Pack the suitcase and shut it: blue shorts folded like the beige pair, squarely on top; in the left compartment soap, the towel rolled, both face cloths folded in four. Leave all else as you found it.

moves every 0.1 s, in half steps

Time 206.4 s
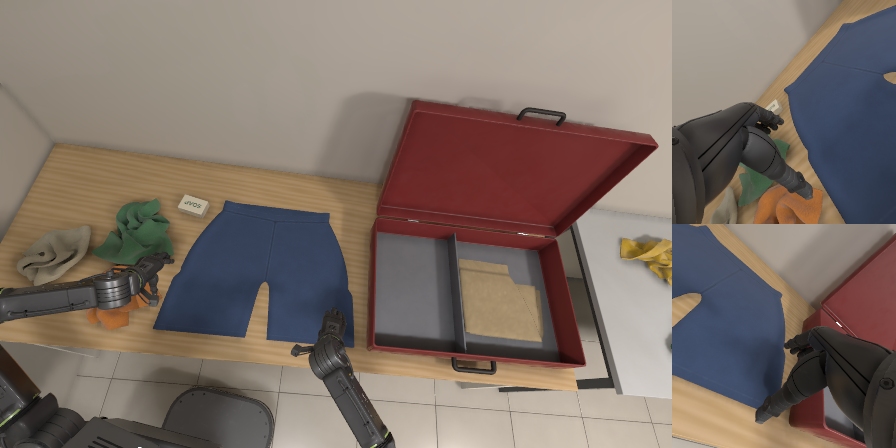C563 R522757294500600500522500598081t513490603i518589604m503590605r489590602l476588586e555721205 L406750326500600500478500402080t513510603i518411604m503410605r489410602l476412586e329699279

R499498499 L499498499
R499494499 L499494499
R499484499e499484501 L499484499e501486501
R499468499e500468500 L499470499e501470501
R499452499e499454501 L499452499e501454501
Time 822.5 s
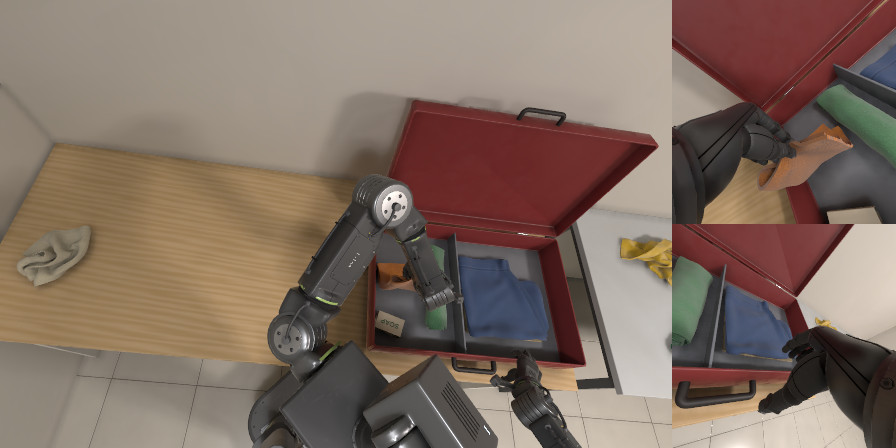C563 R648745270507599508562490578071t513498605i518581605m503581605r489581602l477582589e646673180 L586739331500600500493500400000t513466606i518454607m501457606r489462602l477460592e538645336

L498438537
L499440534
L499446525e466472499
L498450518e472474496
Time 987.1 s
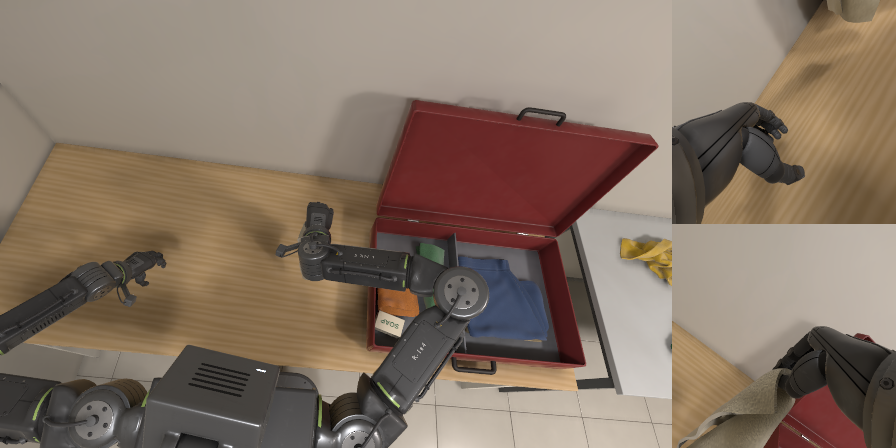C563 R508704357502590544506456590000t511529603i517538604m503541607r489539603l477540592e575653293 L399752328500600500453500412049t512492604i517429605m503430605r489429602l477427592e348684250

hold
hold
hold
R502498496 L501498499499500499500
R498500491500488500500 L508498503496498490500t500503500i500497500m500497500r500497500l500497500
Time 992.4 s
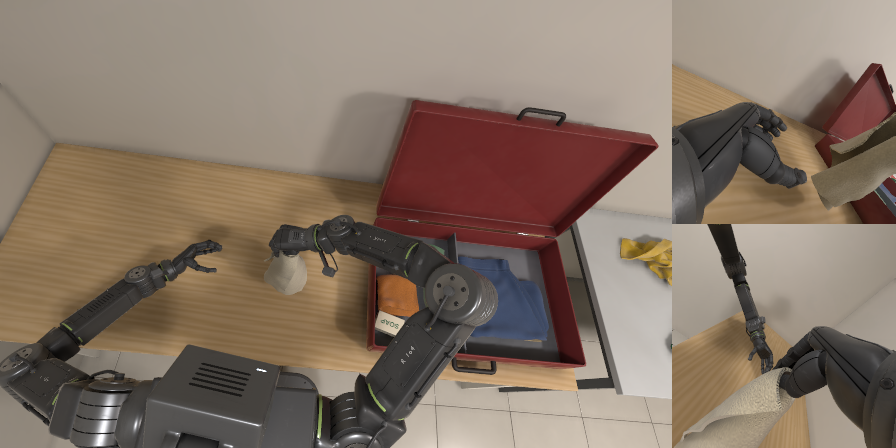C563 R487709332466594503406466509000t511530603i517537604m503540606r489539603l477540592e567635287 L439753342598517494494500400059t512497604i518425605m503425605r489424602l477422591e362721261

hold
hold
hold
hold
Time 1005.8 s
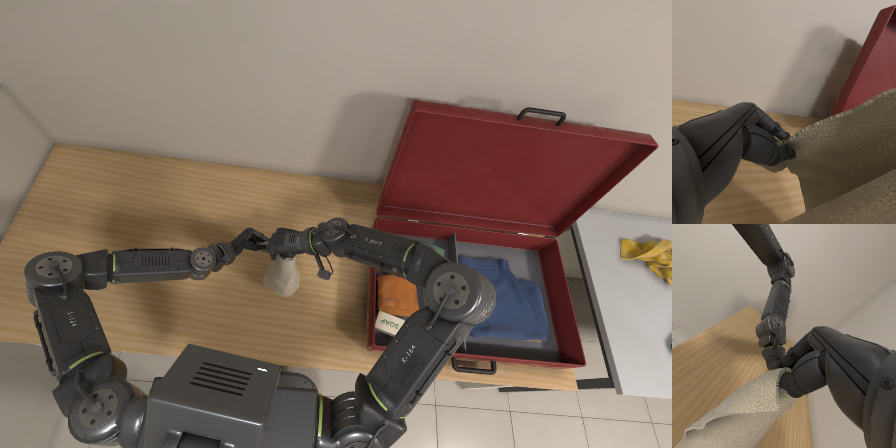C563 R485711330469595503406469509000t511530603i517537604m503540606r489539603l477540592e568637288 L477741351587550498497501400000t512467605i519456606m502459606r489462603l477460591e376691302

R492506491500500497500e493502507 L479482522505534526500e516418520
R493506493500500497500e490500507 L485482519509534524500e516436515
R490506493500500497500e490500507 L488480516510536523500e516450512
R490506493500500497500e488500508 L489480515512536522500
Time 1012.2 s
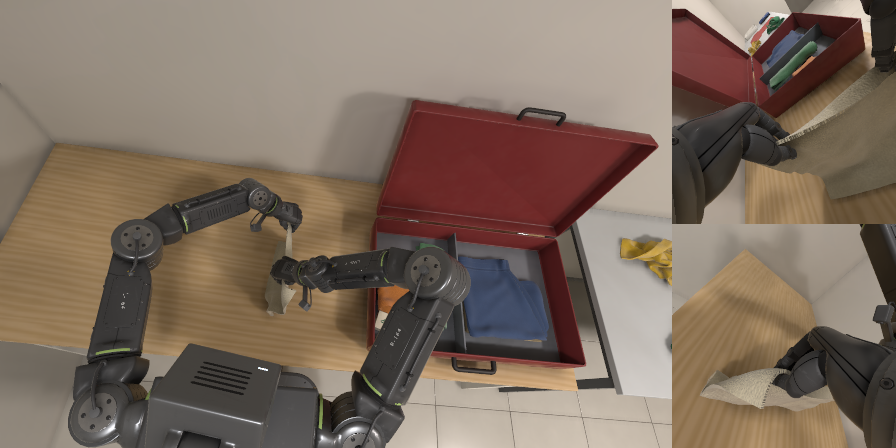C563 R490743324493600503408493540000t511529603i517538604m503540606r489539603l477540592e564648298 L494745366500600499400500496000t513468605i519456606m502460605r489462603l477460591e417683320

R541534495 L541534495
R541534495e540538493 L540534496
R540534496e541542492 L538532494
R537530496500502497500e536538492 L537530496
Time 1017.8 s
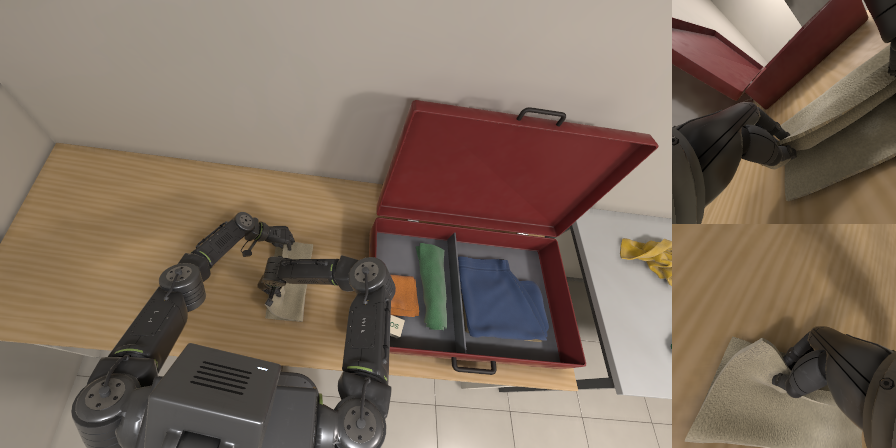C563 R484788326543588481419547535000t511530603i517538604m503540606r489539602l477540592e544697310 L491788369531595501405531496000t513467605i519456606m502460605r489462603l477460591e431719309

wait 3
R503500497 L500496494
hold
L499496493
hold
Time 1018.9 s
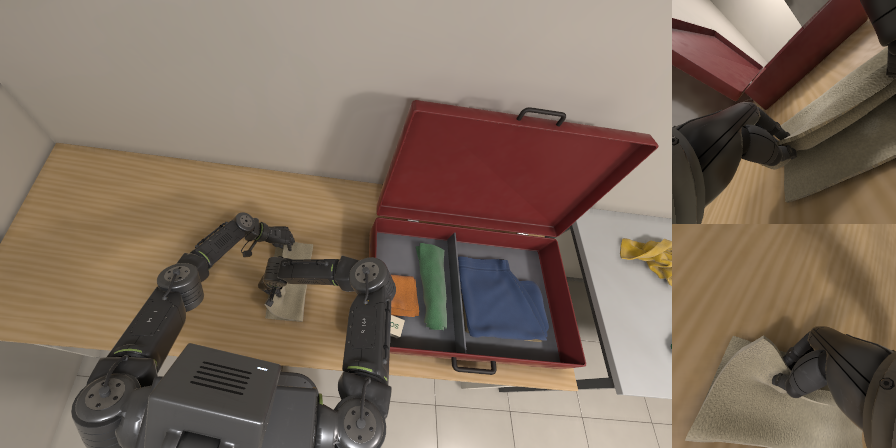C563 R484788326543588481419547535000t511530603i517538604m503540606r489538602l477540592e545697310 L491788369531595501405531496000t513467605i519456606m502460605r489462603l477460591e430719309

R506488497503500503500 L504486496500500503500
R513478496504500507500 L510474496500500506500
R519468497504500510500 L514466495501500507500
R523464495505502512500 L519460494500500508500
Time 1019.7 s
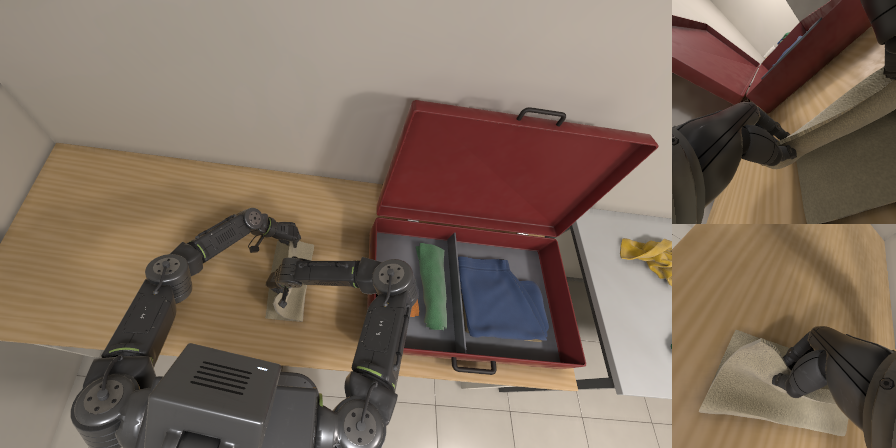C563 R490779326533593486414536537000t511530603i517538604m503540606r489539602l477540592e557692308 L496778368523597501403523496000t513467605i519456606m502460605r489462603l477460591e424714313

R541462495508500517500 L538458494499500514500
R544462495508500517500 L540456496501500516500
R546464493508500517500e571478465 L541458495499500517500
R546466493506500519500e562480464 L538462494499500517500
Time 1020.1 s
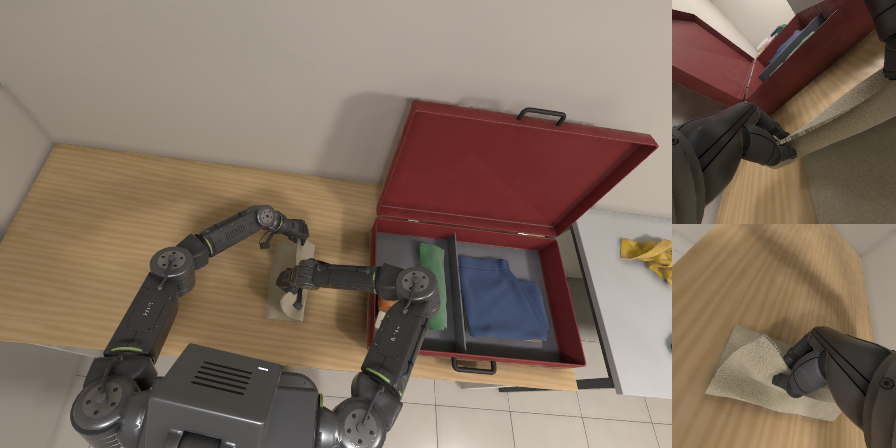C563 R497773325523597490411525539000t511530603i517538604m503540606r489539602l477540592e568689303 L502772368514599501401514496000t513467605i519456606m502460605r489462603l477460591e427708315

R543472493506500516500 L538468494499500514500
R541478495505500514500 L536472494500500511500
R540486496505500512500 L534480496500500508500
R538490494505500512500 L533484494500500508500
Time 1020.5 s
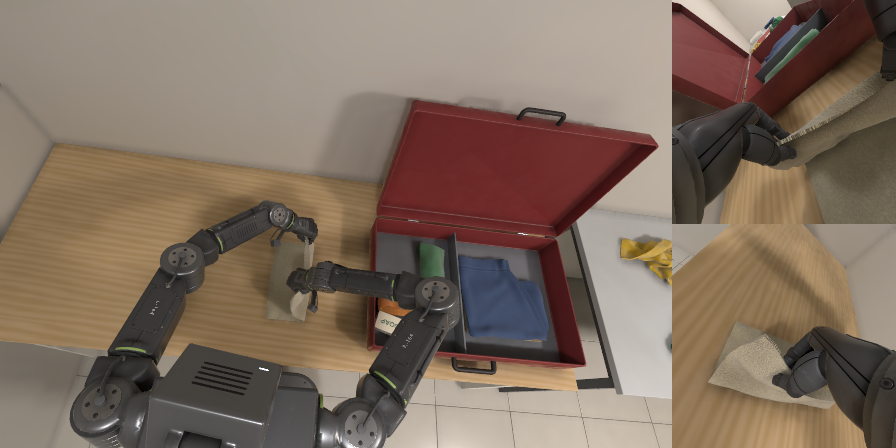C563 R504770325515599494410517539000t511530603i517538604m503540606r489539602l477540592e578687297 L508768367508600500400508496000t513468605i519456606m502460605r489462603l477460591e434703316

R534494496505500512500 L528490496500500508500
R528496496504500510500 L523492495501500507500
R519502497501500504500 L514500495501500501500
R507508496497502497500 L504506496502500496500
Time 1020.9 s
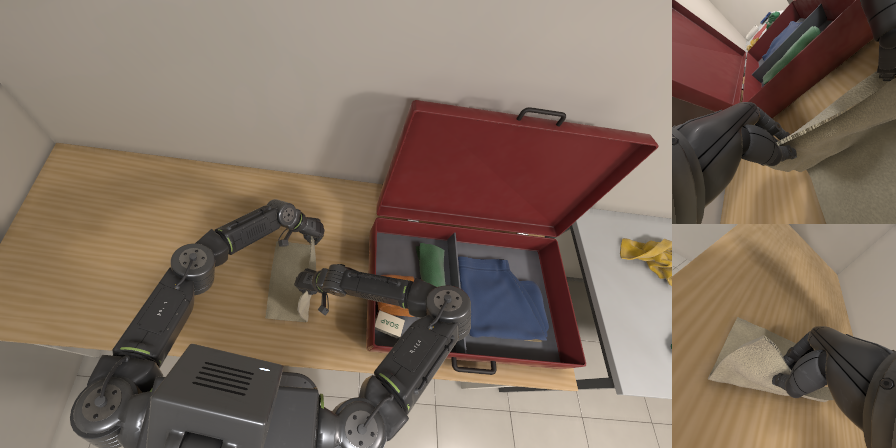C563 R508770325511599496409511539000t511530603i517538604m503540606r489539602l477540592e583686292 L512768367505600500400505496000t513468605i519456606m502460605r489462603l477460591e440702315

R496512498495502491500 L493512498502500490500
R486514499495500488500 L485516498500500489500
R479516501495500486500 L479518498502500487500
R475516499494500484500 L476518498502500487500
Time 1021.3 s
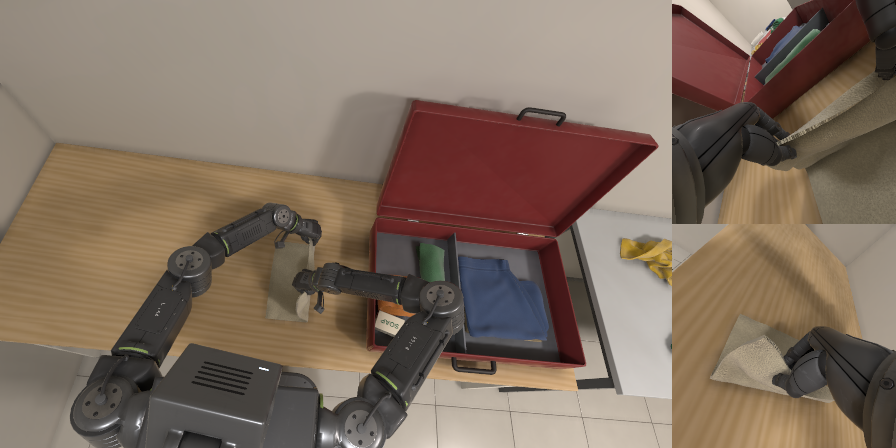C563 R507772325517598492410519539000t511530603i517538604m503540606r489539602l477540592e580687294 L510770367511599501401511496000t513467605i519456606m502460605r489462603l477460591e437705315

R470516500494500481500 L472516499502500487500
R466516499492500480500 L468516497499500487500
R465516500492500480500 L466518499499500487500
R465518500492500480500 L466520499499500487500
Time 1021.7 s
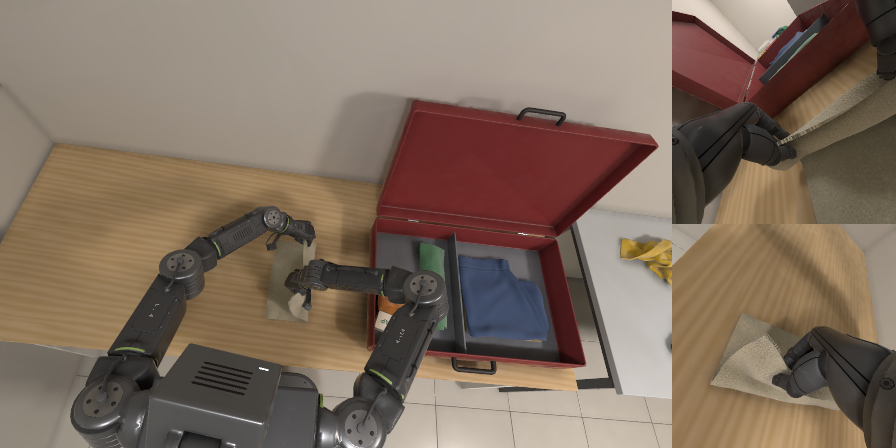C563 R502775325527595488413530538000t511530603i517538604m503540606r489539602l477540592e572688300 L506774368518598501402518496000t513467605i519456606m502460605r489462603l477460591e432709314

R467520500492500483500 L466522499502500487500
R467520500494500484500 L468522497502500487500
R467522500495500486500 L468524497502500487500
R469524499495500486500e438508527 L469526499500500489500
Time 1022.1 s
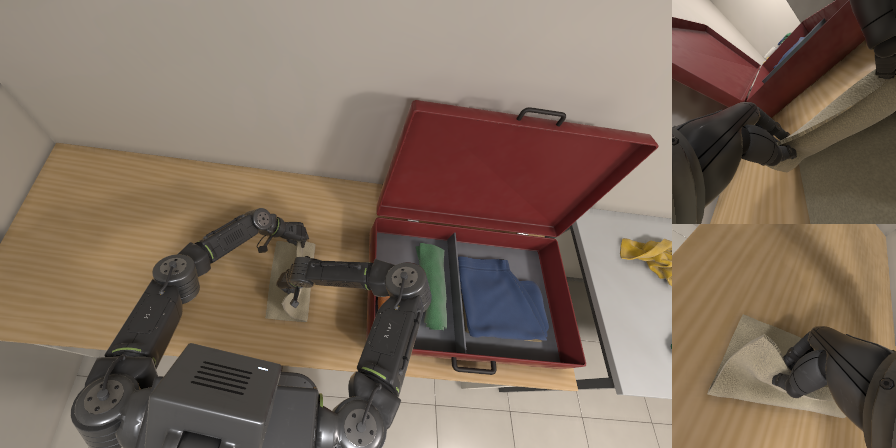C563 R497779326536592484416539537000t511530603i517538604m503540606r489539602l477540592e563690305 L501777368525597501403525496000t513467605i519456606m502460605r489462603l477460591e428714312

R470526500494500484500e438510524 L470526497500500489500
R473526500495500486500 L472526499500500489500
R475524499496500490500 L473526497500500492500
R479522498 L479524498500500494500
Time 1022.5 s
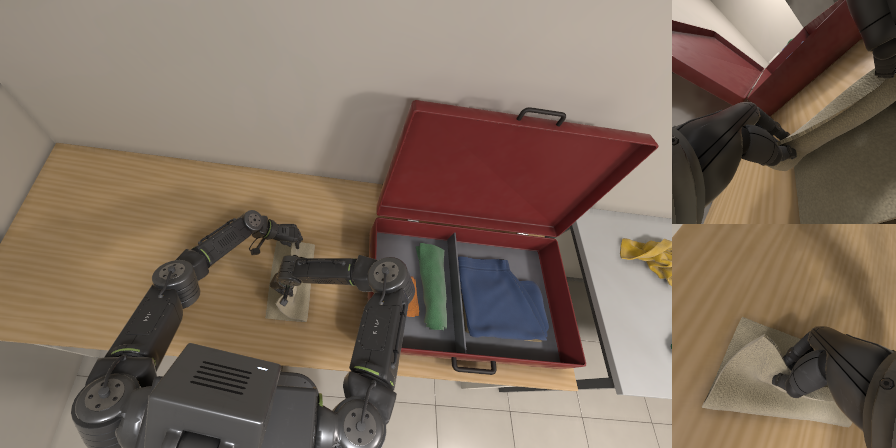C563 R493783326542589481419546535000t511530603i517538604m503540606r489539602l477540592e554692309 L497782368530595501405530496000t513467605i519456606m502460605r489462603l477460591e428718310

R482522498 L483522496
R485522498 L485522498
R485522498 L485522498
R486520499 L485522498
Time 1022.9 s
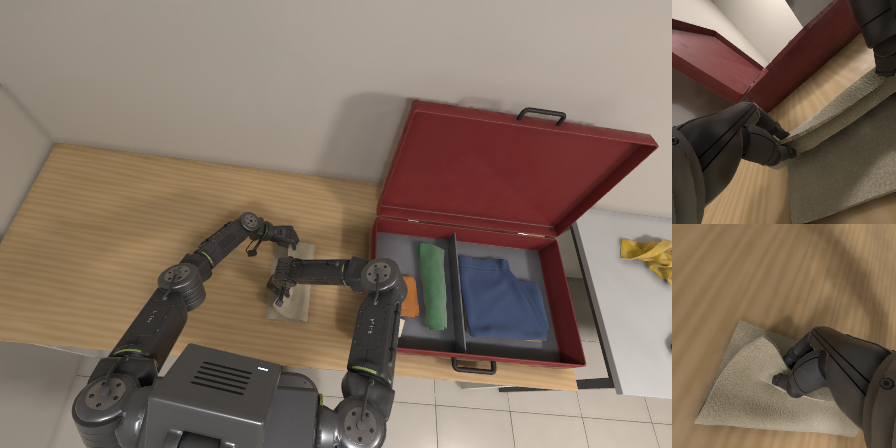C563 R491787326543588481419547535000t511530603i517538604m503540606r489539602l477540592e551695309 L494786369531595501405531496000t513467605i519456606m502460605r489462603l477460591e431719309

R490514498 L490514495
hold
L497500494
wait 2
R496498498t505526488i498486493m501491494r500501500l500501500 L494496497t504469484i497520491m502507496r500499500l499499501
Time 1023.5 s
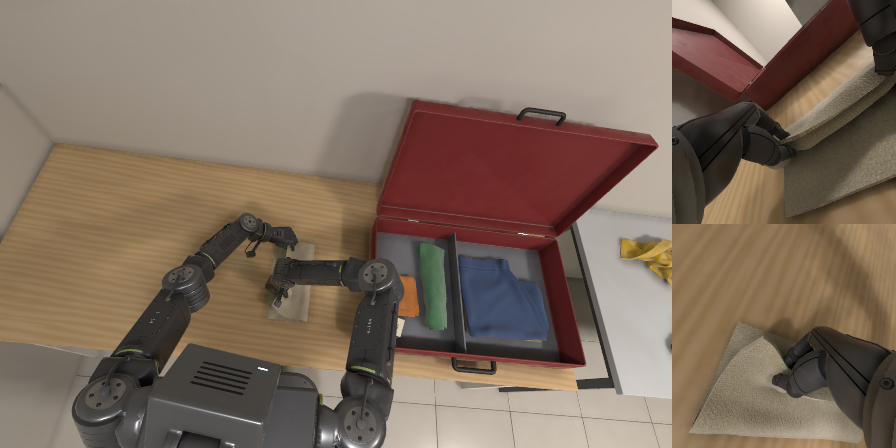C563 R490788326543588481419547535000t511530603i517538604m503540606r489539602l477540592e549696310 L493788368531595501405531496000t513467605i519456606m502460605r489462603l477460591e433720309

R492496500t503514495i500498498m500501498r500507501l498506501 L490494498t501483492i498507497m502500498r500494500l497493501
R489494500t502501500i500511501m500511500r500510500l499512500 L489492500t500501498i499496499m501491500r500488500l499488501
R487492501t501503501i500510502m501506499r500506500l501504499 L487490498t500498499i499500499m501496500r500495500l500495500
R487492501t502496502i499513501m501510499r501510500l501508499 L486492499t500504500i500496499m501492500r500493500l501494500
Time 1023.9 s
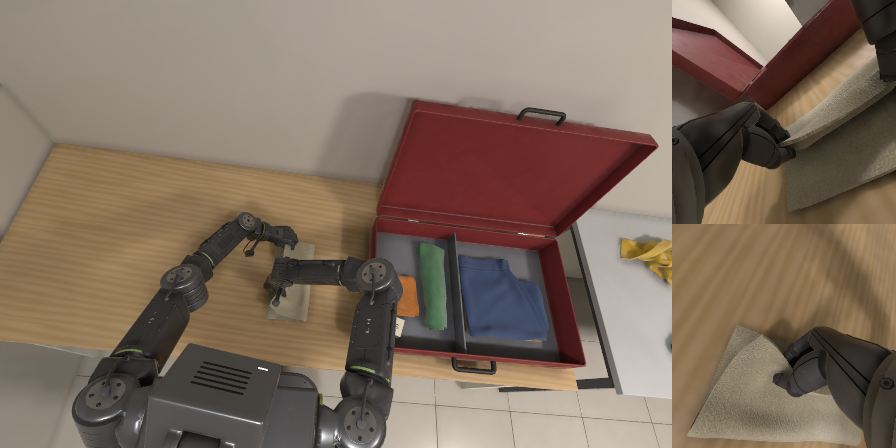C563 R488788326543588481419547535003t512531603i518546605m503547606r489547602l476548592e548696310 L492787369531595501405531496001t513467604i518453606m503454605r489453602l476451592e432720309

R486492502501500501500t501489501i499514499m500511499r501510500l501510500 L485492498t500511501i500490499m501490500r500493499l501494499
R486492502t501484500i500515499m500511499r500513500l500515500 L485492498t500518500i500483498m501487500r500488500l500489500
R484492504503500503500t500487500m500512500 L486492497t500516500i500485499m500486500r500485500l500486500
R483490502501500504500r500508500l500509500 L485492498t500509499i500491500l500488500
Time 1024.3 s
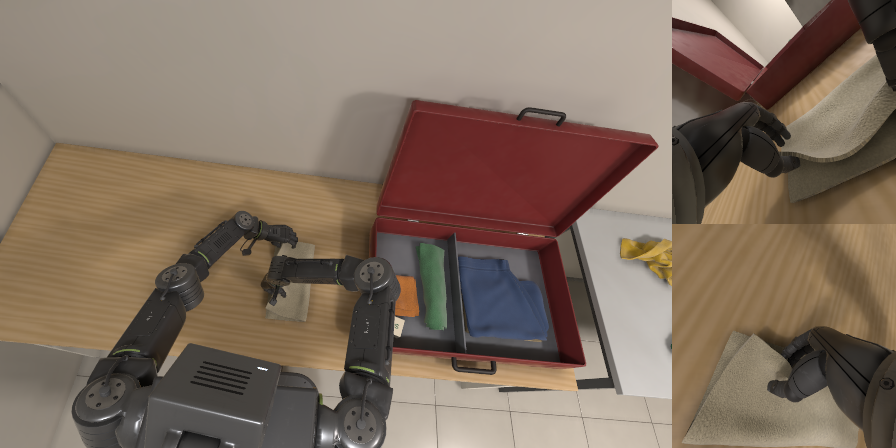C563 R486786327542589482419546535030t513518604i517562605m504559605r490559602l477561592e547696310 L490787370531595501405531496029t513482605i518439604m504442605r489442602l476442592e429720309

R483490502503500506500t499500500i500499501m500502501r500502500l500502500 L485492498t500499500i500501501m500498500r500497500l501496499
R483490502503500506500t500496500i500503501m500504501r500506500l500506500 L485490498t500502500i500498501m500496500r500496500l501495499
R483490502503500506500t500491500i500509500m500509500r500510500l500510500 L482490498500500503500t500508500i500493500m500491500r500492500l500491500
R482490501504500507500t500490500m500510500r500511500l500508500 L479488498t500511500i500490500m500489500r500489500l500491501
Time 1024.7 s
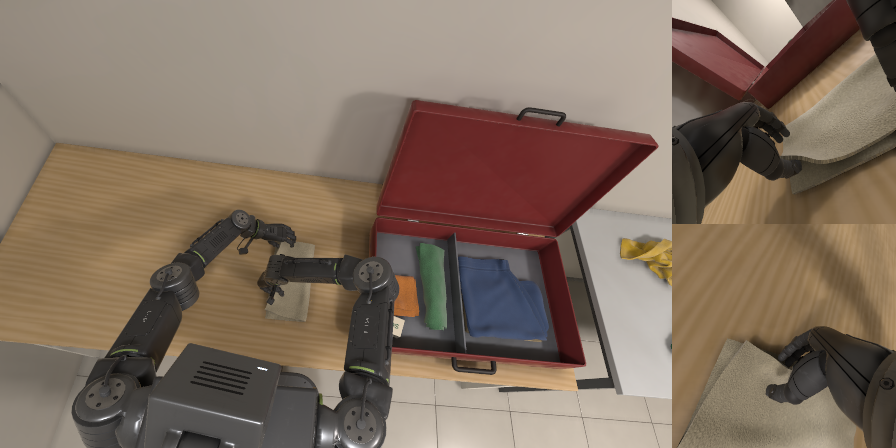C563 R483785328539590483417543536040t513513605i518566606m504566606r489566603l477569592e546696310 L487786370531595501405531496038t513486604i518435605m503435605r489435602l477433592e426719309

R482490501504500507500 L479488498500500506500t500508500
R482490501504500507500l500502499 L480488499l500498500
R482488501502502509500i500501500 L480488499500500506500
R484482501504504510500l500502500 L475480496500496506500
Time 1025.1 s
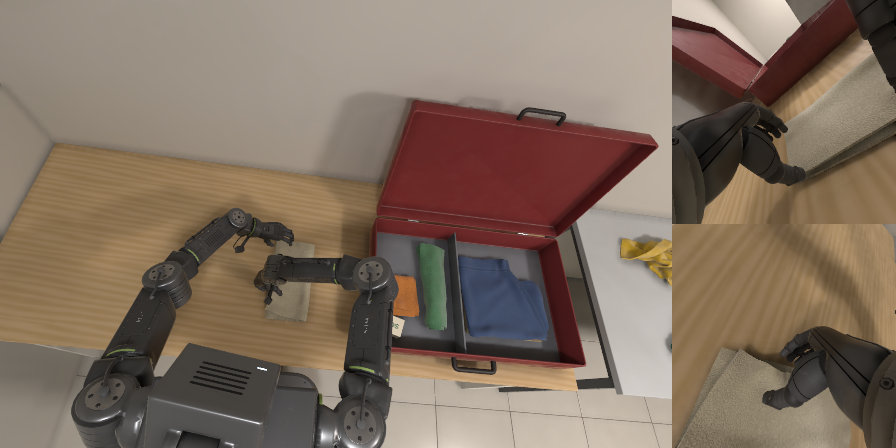C563 R480784329536592485416539537053t512506605i518572605m504572605r490573602l477574592e546696310 L484784370528596501404528496053t512494604i518428605m503427605r489427602l477426592e422718310

R490474501505506512500 L469470493500494508500
R493470501507508513500e518482499 L467464487500492508500l500499500
R493468501508508514500e523484498 L465462486500492508500e432470503
R496468501508508514500 L465462486498492507500
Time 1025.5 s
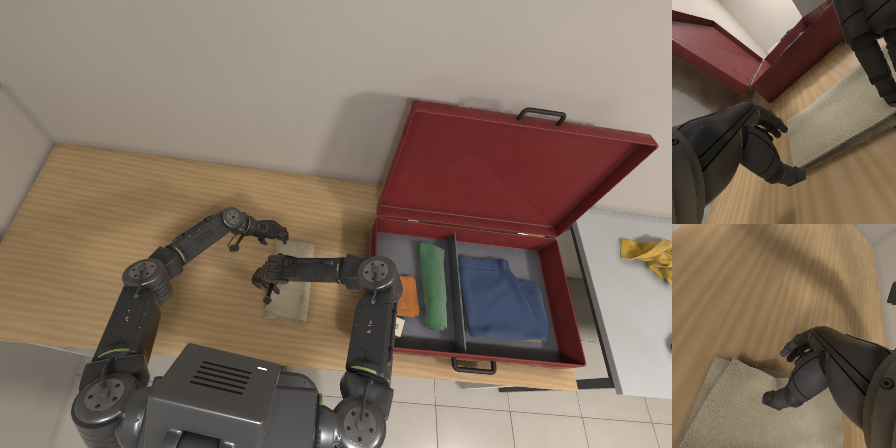C563 R478780329529595486415532541054t512506605i518572605m504573605r490573602l477575592e549694310 L479780369523597502403523492054t512494604i518428605m503427605r489427602l477426592e410716310

R496468501508510514500 L467460487498492507500
R496468501507510513500 L467462487498490507500
R497468503507510513500t500502500i500498500m500498500r500498500l500498500 L462462486498490510500t500498500i500502500m500502500r500502500l500502500
R505472506507516513500t500506500i500496500 L441462478498484510500t500494500i500503500l500502500
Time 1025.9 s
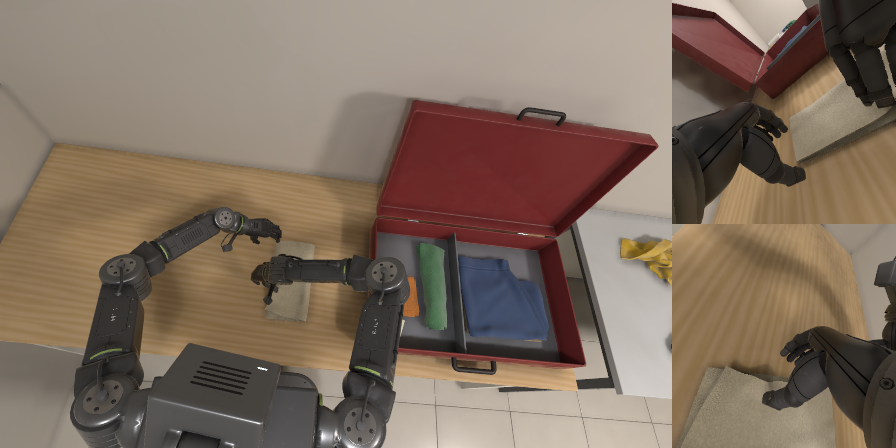C563 R477774330521597489415523547053t512506605i518572605m504572605r490573602l477574592e553692309 L473774368519598503403519487053t512494604i518428605m503427605r489427602l477426592e400710310

R514476509509522513500t500502500i500498500l500499500 L421460467497480508500t500498500i500501500l500501500
R521480511509526513500 L404458458497474508500e395444466
R524480514511528512500 L397458453495474510500e397438459
R525482515509530510500 L394458453495472510500e404434455
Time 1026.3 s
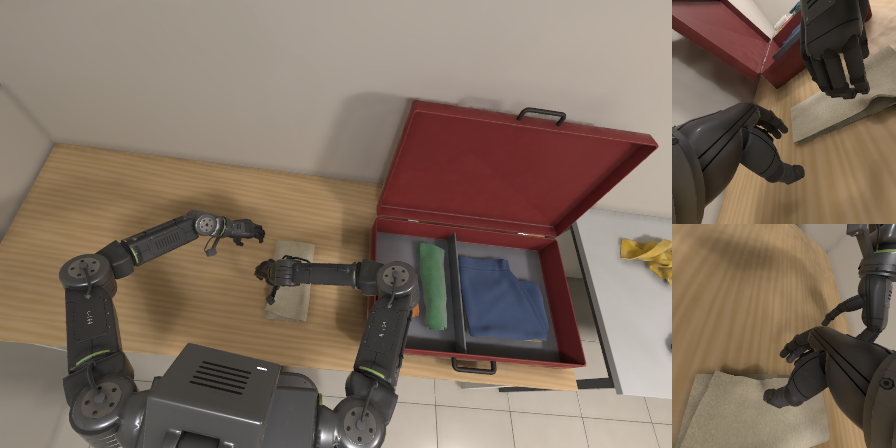C563 R479771332513599492420515559049t512509605i518570605m504571605r490571602l477573592e559693307 L459767363513599504404513474049t512491604i518429605m503429605r489429602l478430593e384701305

R525482515509530510500 L394458453494472508500
R526482514509530510500 L394458453494472508500
R526482514511530512500 L394458453494472508500
R526482514511530512500 L396458452495472510500
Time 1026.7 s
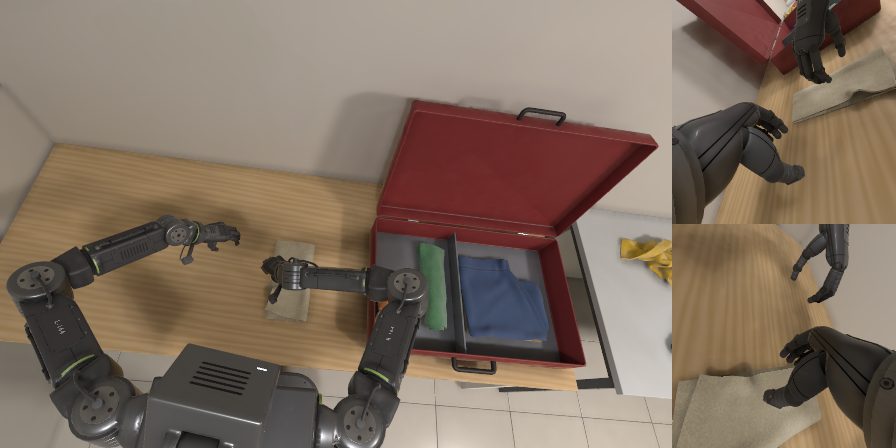C563 R483768335506600496431507572049t512509605i518570605m504571605r490571602l477573592e565696303 L441761356508600503409508459050t512491604i518429605m503429605r489429602l478430593e369691296

R525484515511530512500i500499500r500498500l500498500 L397460453495472510500
R526488517507532507500t500506500i500496500m500498500e518510487 L407468455497474508500
R529494522504534504500t500501500i500499500l500499500 L415480455497478506500
R529496525501536501500t501507500i500496500m500498500l500499500 L424488456496480504500
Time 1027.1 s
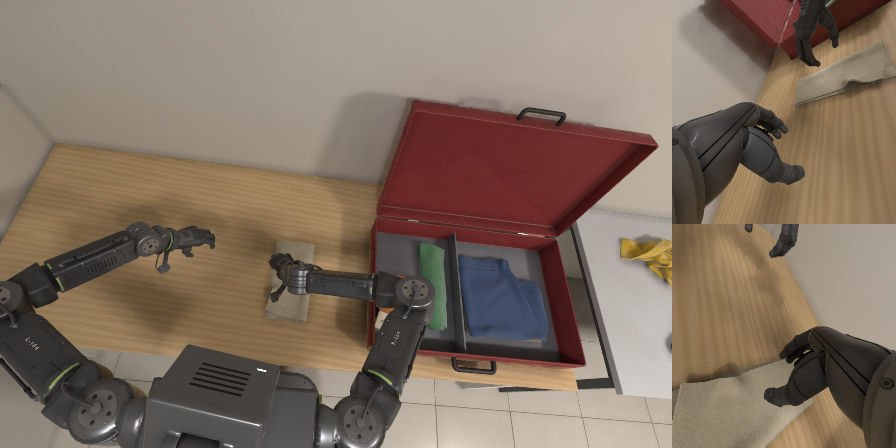C563 R487766338500600500445500583045t512511605i518568605m504569605r490570602l477571592e569698300 L425755349503600503416504446050t512491604i518429605m503429605r489429602l478430593e359686283

R529498528501538501500t500499500i500501500 L428490457496480504500
R530498527500540500500 L430490456497480503500
R530500527500540500500t500497500 L430490456497480503500
R530500527500538500500 L431492455497480503500
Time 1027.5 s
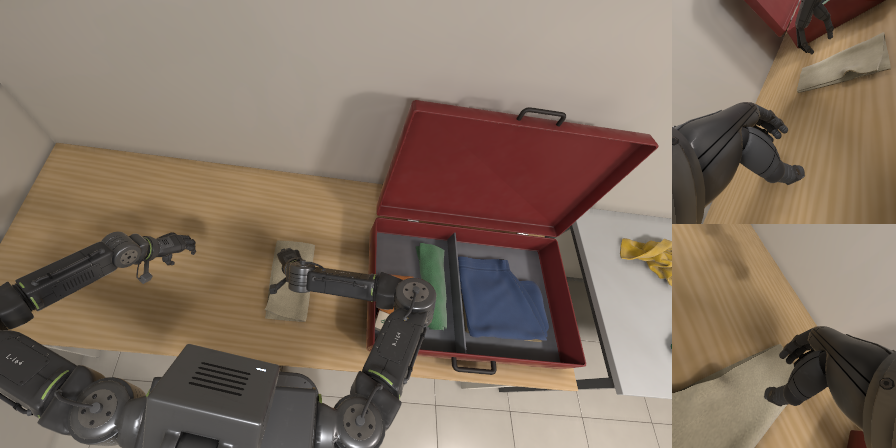C563 R491766343500600500464500593045t512511605i518568605m504569605r490570602l477570592e570700299 L413754342501600501423502437050t512491604i518429605m503429605r489429602l478430593e353685271

R529500525501536499500 L434492458497482503500
R522500518501526499500 L453494470497486503500
L475496482
hold
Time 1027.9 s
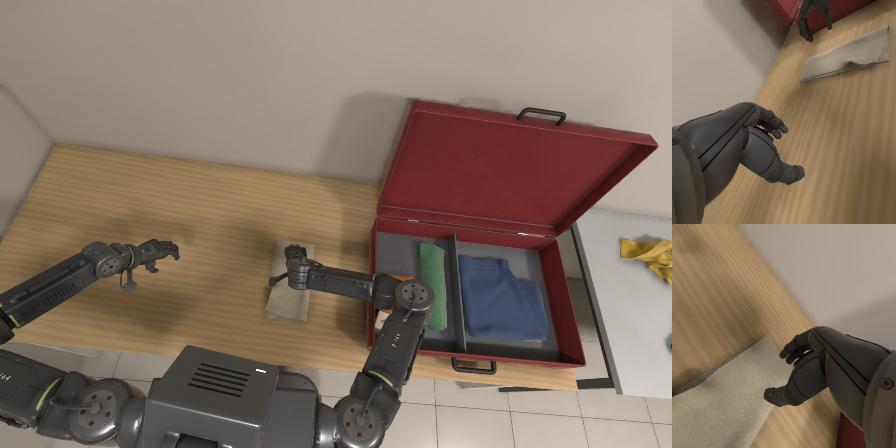C563 R495766346500600500480500598045t513510605i518569605m504569605r490570602l477570592e569701299 L405753337500600500428500430050t512491604i518429605m503429605r489429602l478430593e350684263

hold
hold
hold
hold
hold
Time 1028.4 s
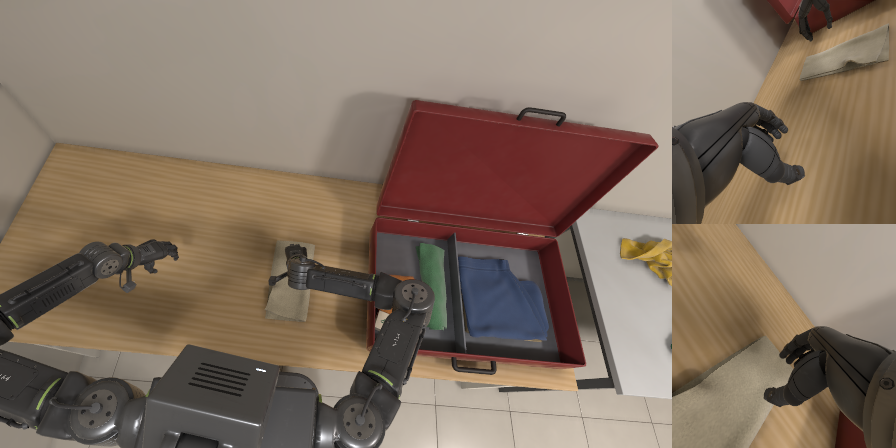C563 R495766346500600500480500598046t513510605i518569605m504569605r490570602l477570592e569701299 L404753337500600500429500430050t512491604i518429605m503429605r489429602l478430593e350684262

L503500500
hold
hold
hold
hold
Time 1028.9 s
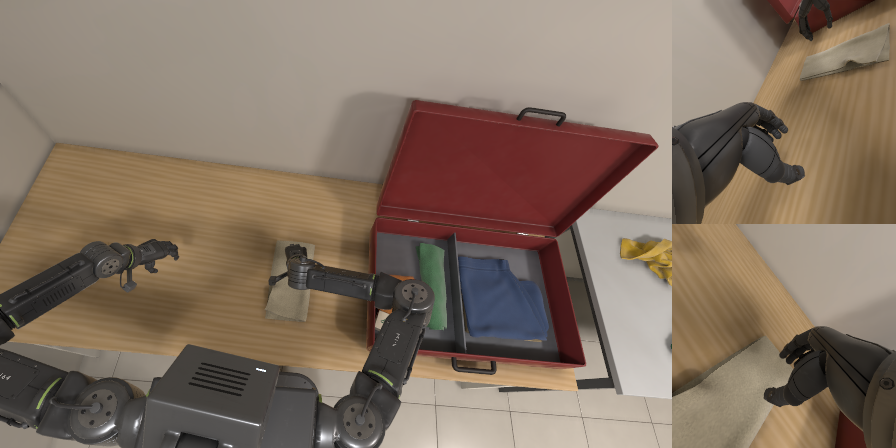C563 R495766346500600500480500598046t513510605i518569605m504569605r490570602l477570592e569701299 L404753337500600500429500430050t512491604i518429605m503429605r489429602l478430593e350684263

R502518520498508504500t500499500m500501500l500501500 L503498497
R504536543497516506500e476516509
R506552560495522510500e467522511
R506558565495522510500
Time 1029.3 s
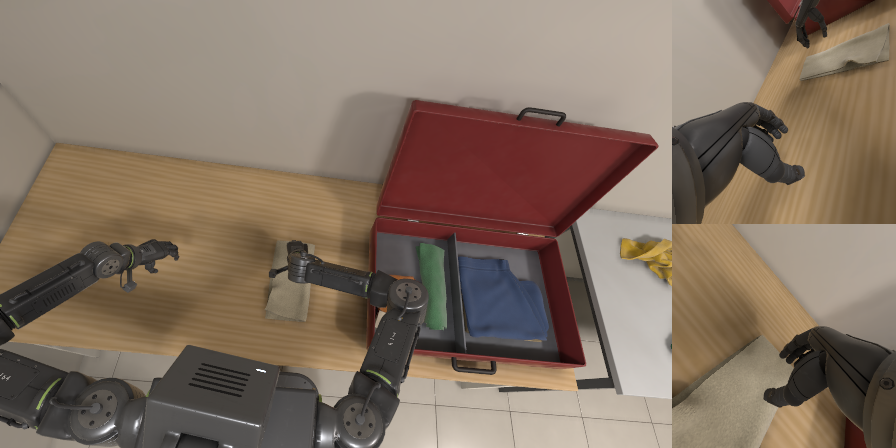C563 R495772353497600498488502599047t513510605i518569605m504569605r490570602l477571592e566703300 L404753337500600500429500430050t512491604i518429605m503429605r489429602l478430593e350684263

R507560567495524510500
R507560567497524508500
R507560567497524508500
R506556565497522508500
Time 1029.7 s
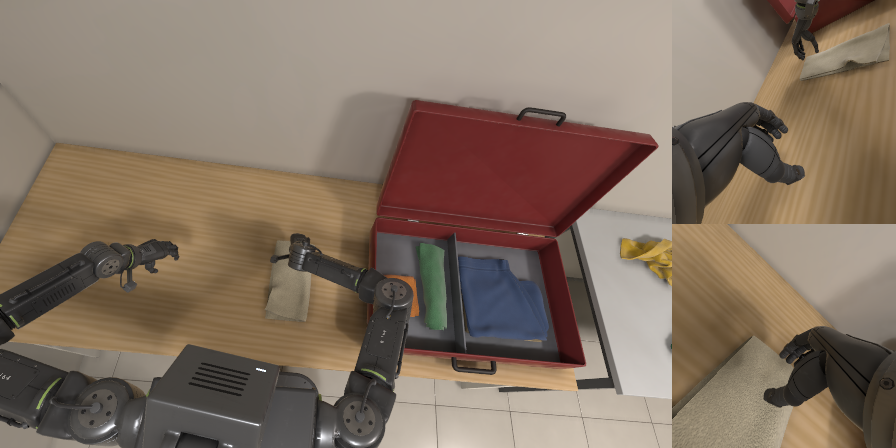C563 R496782364492600496501504600047t513510605i518569605m504569605r490570602l477571592e559709302 L404753337500600500429500430050t512491604i518429605m503429605r489429602l478430593e350684263

R505548550498516507500
R504536531
R503528519
R504522513
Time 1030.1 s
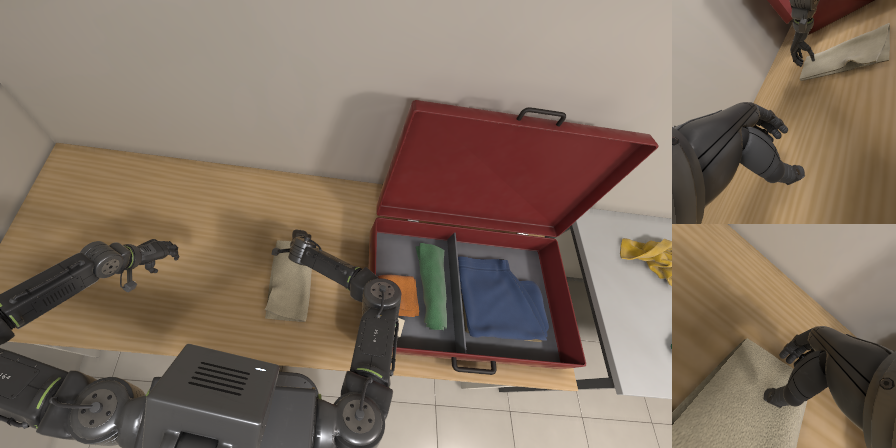C563 R496788370489599495506505600047t513510605i518569605m504569605r490570602l477571592e553713303 L404753337500600500429500430050t512491604i518429605m503429605r489429602l478430593e350684263

R502522511
R501522510
R501518507
R501514501
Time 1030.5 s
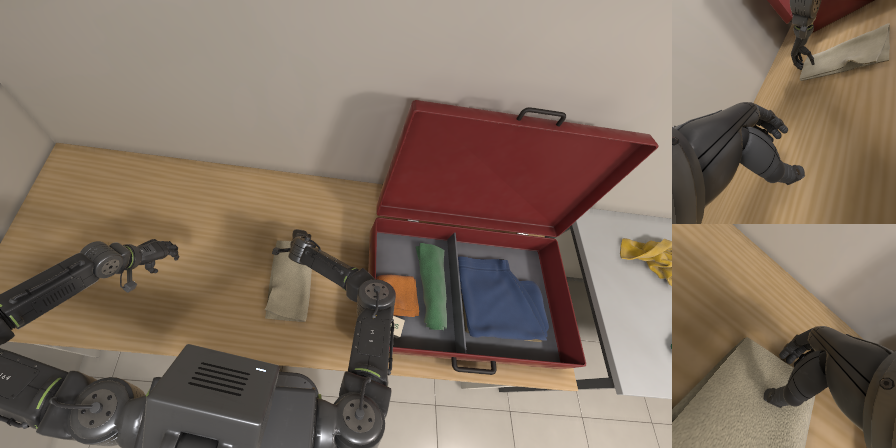C563 R496792372489599495506505600047t513510605i518569605m504569605r490570602l477571592e550715303 L404753337500600500429500430050t512491604i518429605m503429605r489429602l478430593e350684263

R501510499
R503510497
hold
hold
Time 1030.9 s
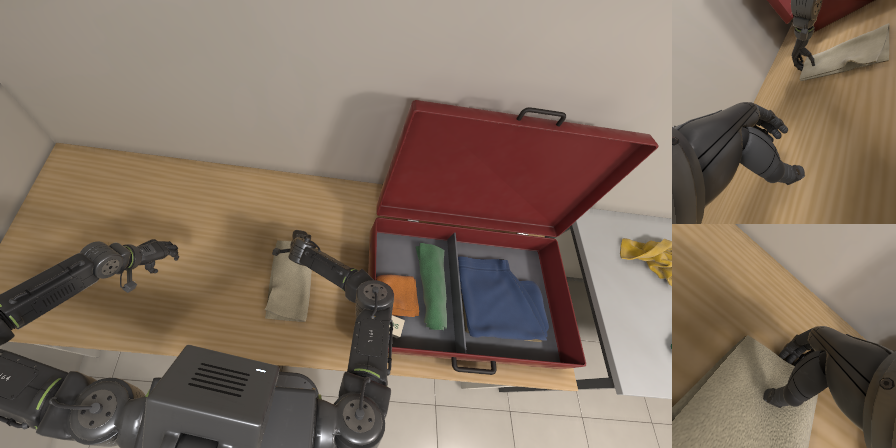C563 R496793372489599496506505600047t513509605i518569605m504569605r490570602l477571592e549715302 L404753337500600500429500430050t512491604i518429605m503429605r489429602l478430593e350684263

hold
R502504496t500503500i500498500m500497500r500497500l500498500
R502504493497500500500t500511499i500494500r500494500l500494500
R500504492t501524496i500488499m500494499
R502504490496500501500t503534490i500483497m500490498r500495500l500495500
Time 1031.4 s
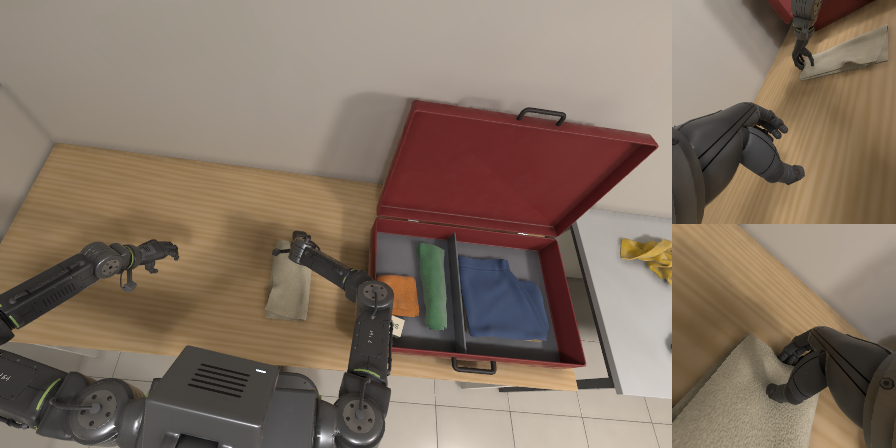C563 R496793371489599494506506600030t513521603i518561605m504566605r490564602l477566592e549715302 L404753337500600500429500430050t512491604i518429605m503429605r489429602l478430593e350684263

R502504490t503531490i500484496m500489498r500495500l500495500
R503502492496502501500t502522491i499486496m500489498r500492500l500492500e498494504
R502502490t501511497i499489498m500492499r500491500l500492500
R502500490494500500500t500507498i499490498r500492500l500493500
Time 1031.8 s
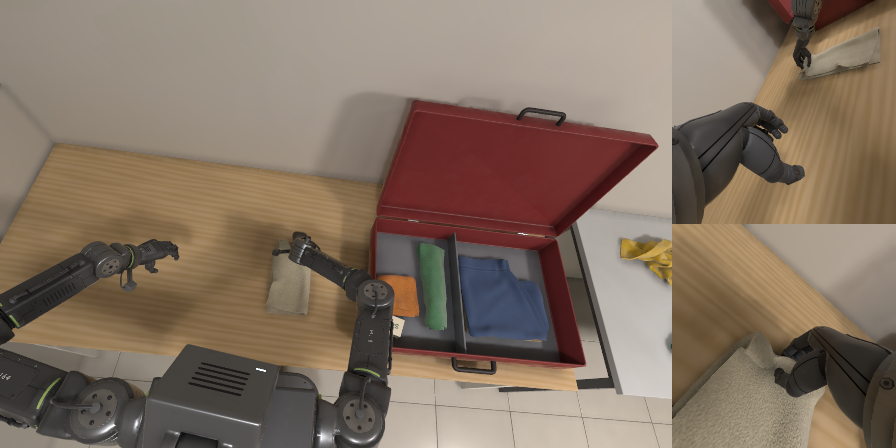C563 R496793370489599493507508599006t514536600i517555604m504556604r490556602l477558592e550715303 L404753337500600500429500430050t512491604i518429605m503429605r489429602l478430593e350684263

R500500489t500505499i500491499m500496500r500494500l500495500
R502500490t500502500i500493499r500495500l500495500
Rt500498501i500495499m500497500
Rt499497502i500496499r500497500l500497500
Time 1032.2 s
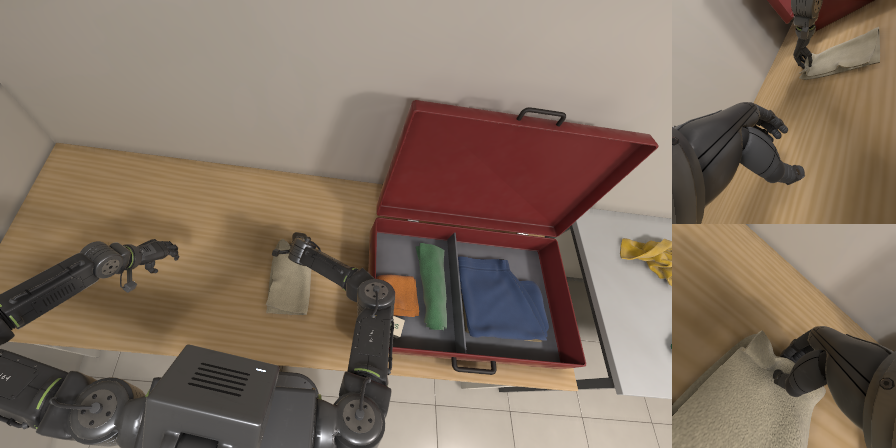C563 R496793369489599491506510599008t514534601i517554605m503555605r490551603l477552592e550714303 L404753337500600500429500430050t512491604i518429605m503429605r489429602l478430593e350684263

R502502496t499496502i500497500m500498500
Rt499495502i500498500m500499500
Rt499495502r500498499l500499500
Rt499495502
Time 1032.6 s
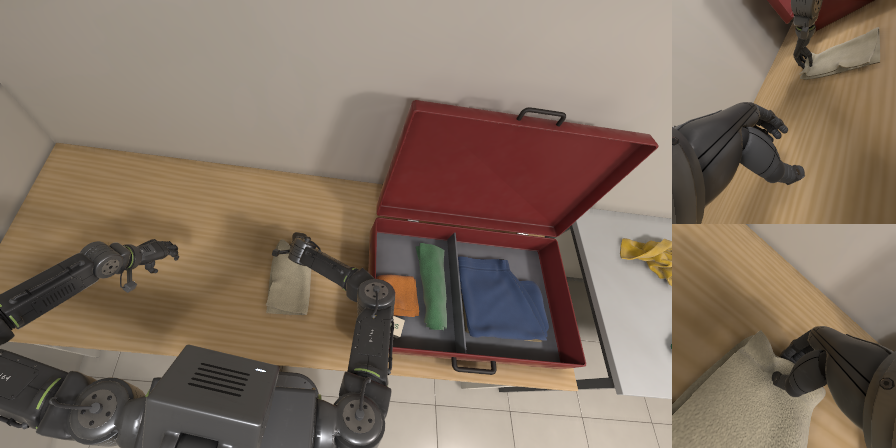C563 R496793369489599491506510599010t514532602i517554605m503554605r490549602l477551592e550714303 L404753337500600500429500430050t512491604i518429605m503429605r489429602l478430593e350684263

Rt499495502
Rt499495502i500499500
hold
Rt499495501l500499500
Rr500499500
